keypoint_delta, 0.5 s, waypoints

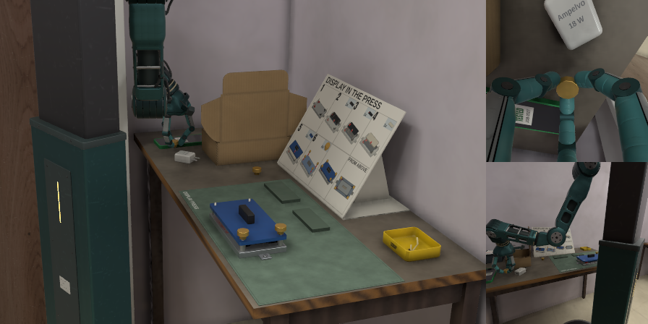R -194 692 2095, 0 100 2, -99 0 -12, 20, tips 0 -18 151, 16 9 151, -16 9 151. Base. Camera 731, 1 34 94, 100 -2 0

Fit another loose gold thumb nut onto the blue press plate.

R508469384488501494517501498t500513493i483490491m517491490 B500500500
